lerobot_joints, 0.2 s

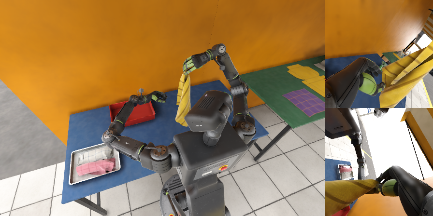R joints 89 35 -39 83 132 -81 -71, 453 -75 1364, 30 68 -67, -58 69 43, 0, tips 14 49 123, 23 54 126, 1 50 127, -12 47 122, -28 49 109. L joints 72 45 -72 86 143 -47 8, 503 46 1126, -49 -81 -32, -86 51 0, 26, tips 15 -28 124, 21 -69 125, 4 -69 125, -12 -69 122, -27 -71 109. Torso joints 474. Base. Camera -243 296 1909, 64 -20 -74, -31 -95 -2
{"right_j1.pos": 88.6, "right_j2.pos": 35.1, "right_j3.pos": -39.0, "right_j4.pos": 83.0, "right_j5.pos": 131.7, "right_j6.pos": -81.0, "right_j7.pos": -71.2, "right_grip.pos": 0, "right_thumb_x.pos": 14.5, "right_thumb_y.pos": 49.0, "right_thumb_z.pos": 122.7, "right_index_x.pos": 23.5, "right_index_y.pos": 54.3, "right_index_z.pos": 126.5, "right_middle_x.pos": 1.5, "right_middle_y.pos": 49.6, "right_middle_z.pos": 126.5, "right_ring_x.pos": -12.1, "right_ring_y.pos": 47.1, "right_ring_z.pos": 121.9, "right_little_x.pos": -28.0, "right_little_y.pos": 49.1, "right_little_z.pos": 108.9, "left_j1.pos": 71.6, "left_j2.pos": 45.1, "left_j3.pos": -72.3, "left_j4.pos": 86.5, "left_j5.pos": 142.5, "left_j6.pos": -46.7, "left_j7.pos": 8.2, "left_grip.pos": 27, "left_thumb_x.pos": 15.2, "left_thumb_y.pos": -27.9, "left_thumb_z.pos": 124.0, "left_index_x.pos": 20.8, "left_index_y.pos": -68.6, "left_index_z.pos": 125.0, "left_middle_x.pos": 4.4, "left_middle_y.pos": -68.8, "left_middle_z.pos": 125.1, "left_ring_x.pos": -12.5, "left_ring_y.pos": -68.6, "left_ring_z.pos": 121.9, "left_little_x.pos": -27.3, "left_little_y.pos": -70.8, "left_little_z.pos": 109.4, "t1.pos": 474.3, "forward.pos": 0.0, "left.pos": 0.0, "turn_left.pos": 0.0}

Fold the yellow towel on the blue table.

{"right_j1.pos": 88.7, "right_j2.pos": 35.1, "right_j3.pos": -38.9, "right_j4.pos": 83.0, "right_j5.pos": 131.7, "right_j6.pos": -81.1, "right_j7.pos": -71.1, "right_grip.pos": 0, "right_thumb_x.pos": 19.5, "right_thumb_y.pos": 78.1, "right_thumb_z.pos": 105.5, "right_index_x.pos": 18.8, "right_index_y.pos": 32.0, "right_index_z.pos": 116.0, "right_middle_x.pos": 5.2, "right_middle_y.pos": 36.8, "right_middle_z.pos": 119.1, "right_ring_x.pos": -12.0, "right_ring_y.pos": 47.6, "right_ring_z.pos": 121.9, "right_little_x.pos": -27.9, "right_little_y.pos": 49.7, "right_little_z.pos": 108.9, "left_j1.pos": 71.2, "left_j2.pos": 40.6, "left_j3.pos": -71.5, "left_j4.pos": 82.3, "left_j5.pos": 143.4, "left_j6.pos": -50.0, "left_j7.pos": 6.4, "left_grip.pos": 30, "left_thumb_x.pos": 15.2, "left_thumb_y.pos": -24.8, "left_thumb_z.pos": 124.1, "left_index_x.pos": 20.8, "left_index_y.pos": -68.8, "left_index_z.pos": 125.0, "left_middle_x.pos": 4.4, "left_middle_y.pos": -68.1, "left_middle_z.pos": 125.1, "left_ring_x.pos": -12.5, "left_ring_y.pos": -68.5, "left_ring_z.pos": 121.9, "left_little_x.pos": -27.2, "left_little_y.pos": -70.6, "left_little_z.pos": 109.4, "t1.pos": 474.2, "forward.pos": 0.1, "left.pos": -0.2, "turn_left.pos": 0.0}
